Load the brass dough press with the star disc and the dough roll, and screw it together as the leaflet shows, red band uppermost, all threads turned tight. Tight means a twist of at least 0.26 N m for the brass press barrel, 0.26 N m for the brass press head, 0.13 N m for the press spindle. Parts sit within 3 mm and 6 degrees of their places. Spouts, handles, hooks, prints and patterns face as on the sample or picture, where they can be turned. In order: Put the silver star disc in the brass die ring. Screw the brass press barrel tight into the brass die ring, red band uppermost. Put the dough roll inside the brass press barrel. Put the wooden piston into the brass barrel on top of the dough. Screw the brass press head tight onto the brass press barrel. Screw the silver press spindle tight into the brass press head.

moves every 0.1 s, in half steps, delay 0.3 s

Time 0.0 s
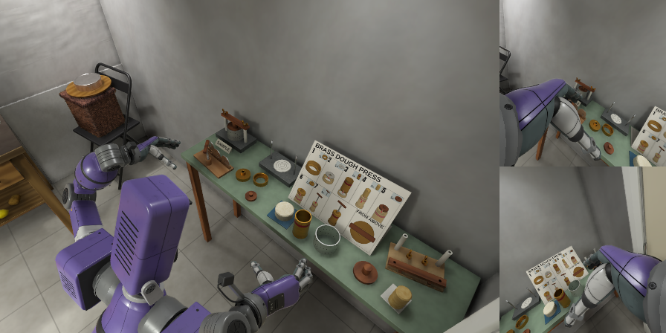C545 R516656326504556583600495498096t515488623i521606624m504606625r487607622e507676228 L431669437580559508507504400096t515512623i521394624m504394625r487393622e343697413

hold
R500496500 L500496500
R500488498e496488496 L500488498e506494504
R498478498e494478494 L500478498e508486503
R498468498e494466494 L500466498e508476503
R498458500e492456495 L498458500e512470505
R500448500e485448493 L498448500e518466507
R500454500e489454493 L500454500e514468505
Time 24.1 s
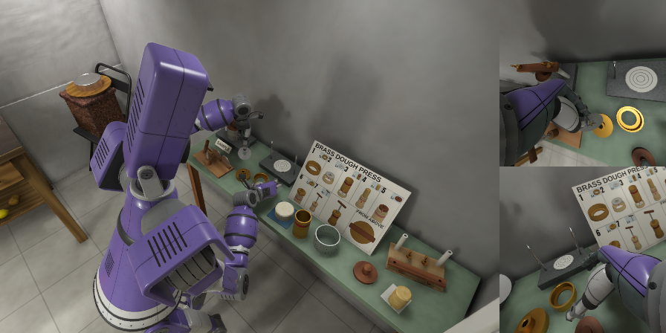C545 R513729454488563577599500515090t515494624i524599625m506600625r490540566e484714339 L496712488495587450496450413000t515461624i524449625m508449625r490457556e426675471

L536560471483472493500
L515544487483472493500
L502522498490482495500
L500508500
R500500500
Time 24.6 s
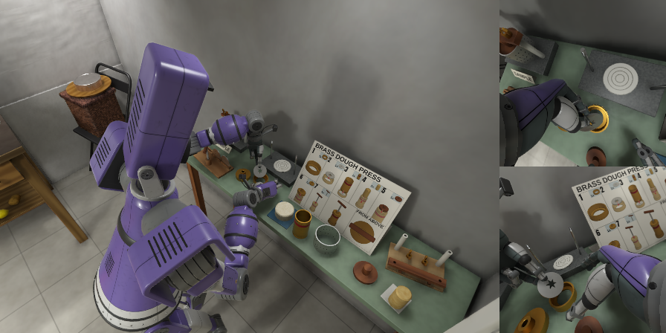C545 R513729454488563577599500515090t515494624i524599625m506600625r490540566e484714339 L509727478512578439515437423000t515461624i524449625m508449625r490457556e435683464

hold
Lt504474488i497511495m497514492
L498510500500500502500
L500520498498502504500
L502524496i497512494m500512493
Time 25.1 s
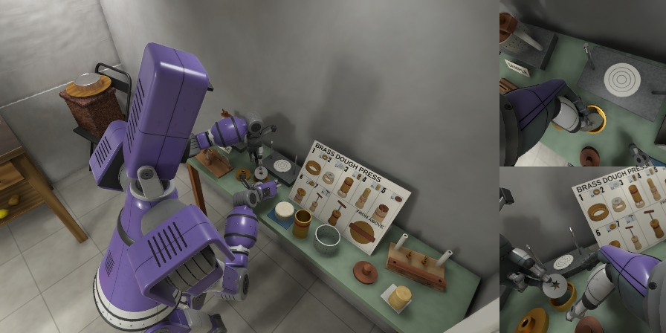C545 R513729454488563577599500515090t515494624i524599625m506600625r490540566e484714339 L509728478515577438516436425000t515461624i523448625m507449625r490457556e435683463

L502520494
L500516494i498513494m501510494
L500512494i498514494m503508496
L502510496
L502508496t503474488i496512495m502510495
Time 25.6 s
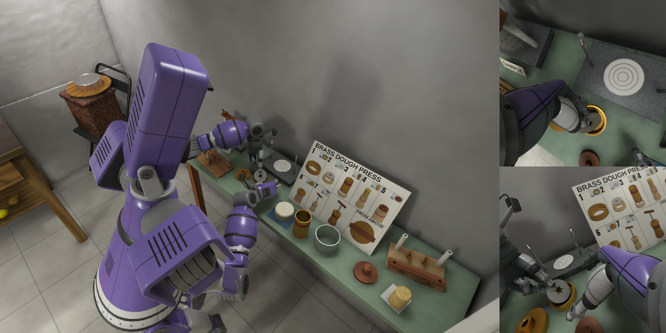C545 R513729454488563577599500515090t515494624i524599625m506600625r490540566e484714339 L509733477513577437517436425000t515461624i523448625m502450624r490457556e436685462

L502504496i496511495m501512493
L500502498
L500502498i496512495m498514492
Lm496515491
hold
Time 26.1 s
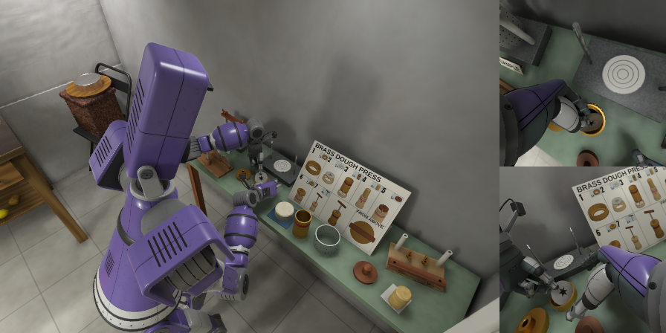C545 R513729454488563577599500515090t515494624i524599625m506600625r490540566e484714339 L509735476513577437517436425000t516460624i524448625m509448625r490457556e436686461

hold
Lt502487495i498506497m500508496
Lt501500500i501500500m502501500
Lt501501500i500499500m502499500
Lt500501500i500498500m501498500
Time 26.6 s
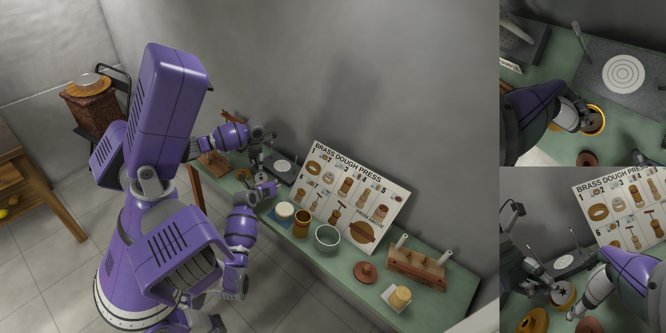C545 R513729454488563577599500515090t515494624i524599625m506600625r490540566e484714339 L509735476513577437517436425000t515461624i524448625m506448625r490457556e436686461

Lt500501500i500498500m501498500
Lt500502500i500497500m501498500
Lt500506500i500493500m500492499r500501504
Li499494500m499493499r500501505
Lt499502501i499496500m498496500r500501505
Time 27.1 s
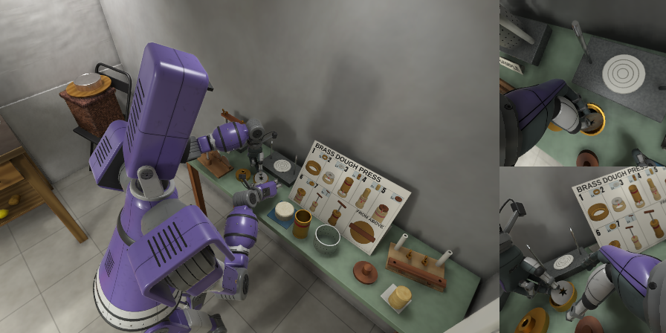C545 R513729454488563577599500515090t515494624i524599625m506600625r490540566e484714339 L509735476513577437517436425003t516463624i525445626m509445626r490457556e436686461

Lt499500500r500501505
L500500500510500501500m499501500r500501505
L502500498524500506500r500501504
L502500496537500508500
L502500494539500509500
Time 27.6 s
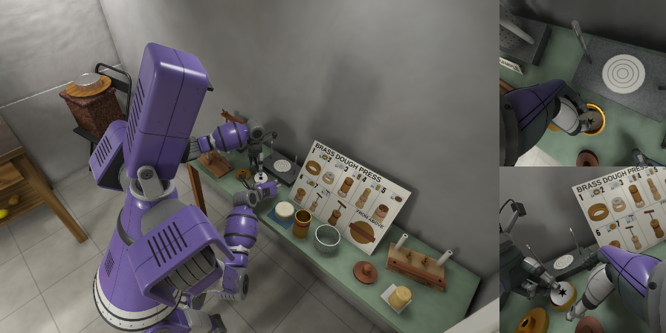C545 R513729454488563577599500515090t515494624i524599625m506600625r490540566e484714339 L509735476513578439517438424013t515467624i524439626m507439626r490459564e436686461

L500502494539500509500
L502502494541500509500
L502502494541500507500e510502495
L502502494541500509500
L502504496539500509500
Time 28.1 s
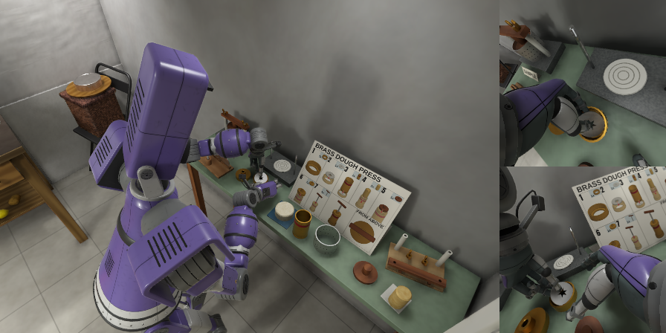C545 R513729454488563577599500515090t515494624i524599625m506600625r490540566e484714339 L509736476506595468521468408013t515467624i524439626m507439626r490460566e436687460

L502504496541500509500
L500502498532500506500
L500498502
L498492506504500502500
L499482508
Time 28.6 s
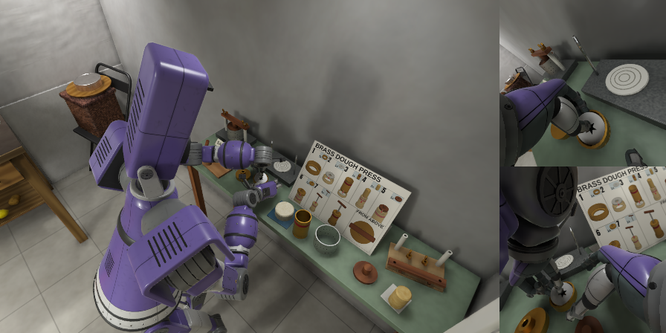C545 R513729454488563577599500515090t515494624i524599625m506600625r490540566e484714339 L509737476499600502522502402013t515467624i524439626m507439625r490460566e440688457

L498478504
L500478500
L500486500
L500492500
hold
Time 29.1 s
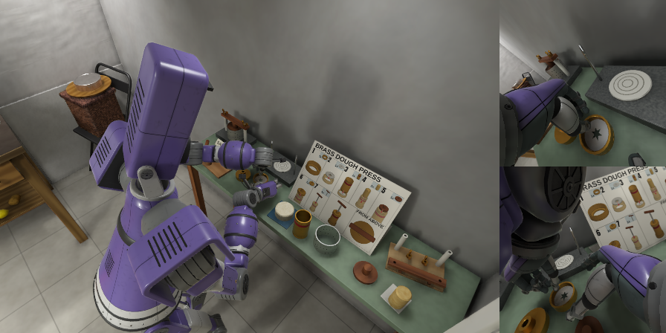C545 R513729454488563577599500515090t515494624i524599625m506600625r490540566e484714339 L509733477499600504522504402013t515467624i524439626m507439625r490460566e440687458

hold
hold
R487500491 Lt500506501i500494500m500494500
R471500482 Lt500512501i500489500m500488500
R448500467 Lt500516500i500484500m500484500
R433500458e459516459 Lt500518500i500483500m500483500
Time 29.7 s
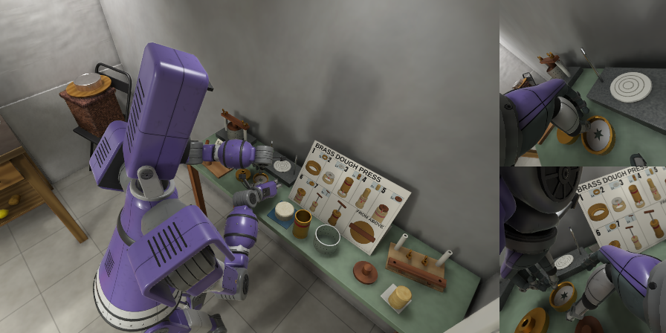C545 R512729453488563577599500515090t515494624i524599625m506600625r490540566e483715339 L509732477498600504522504402015t515468624i524438626m507438625r490460566e440687459

R425502451e455514453 Lt500518500i500482500m500482500
R424500449e453512451 L502500498t500518500i500482500m500482500
R425500453e451508453 L509494485500508500500t500514500i500486500m500486500
R427502455e451506455 L518488465498518500500
R443500464e466502466 L532478440498524498500
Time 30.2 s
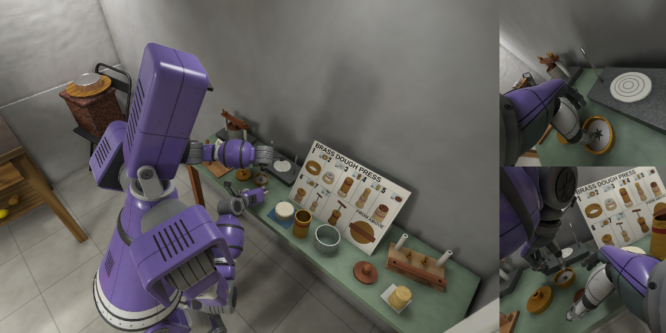C545 R496729443489563577599500515090t515494624i524599625m506600625r490540566e473718329 L509731477498600504522504402068t515494625i524411626m507411626r490460566e440687458

R464500476e488502477 L543474419498524498500
R483500489e503500490 L550468408498524500500e547494479
L550468404498524500500e552492472
L550466406498522500500e555482476
L550468402498524500500e561468480
